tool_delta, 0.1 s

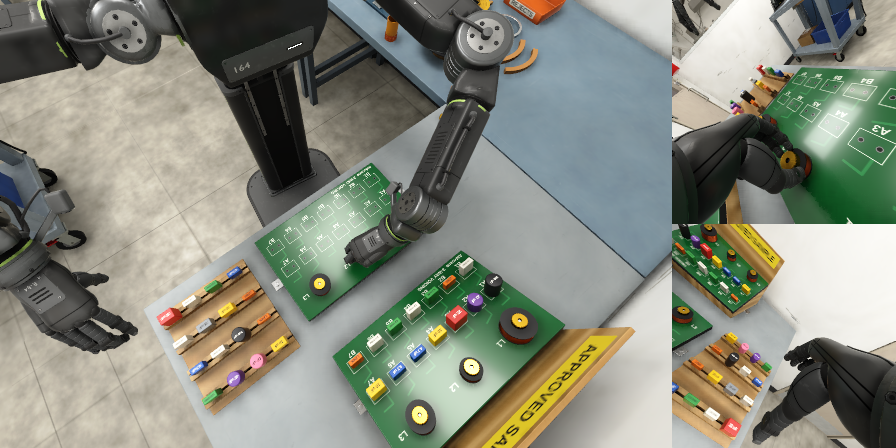R -339 457 45, 0 100 0, 60 0 -80, 81, tips 13 -10 103, 18 89 104, 3 90 105, -11 90 102, -24 88 86. L 47 668 183, 0 100 0, 92 0 40, 26, tips 19 -21 104, 21 -59 106, 4 -59 105, -8 -35 48, -18 -35 43. Base. Camera 702, -2 94 35, 100 2 0

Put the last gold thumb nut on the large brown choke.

R500500500t500500500 L501500499499500499513t495507501i499494500m501494500r500501505l501502504 B500500500
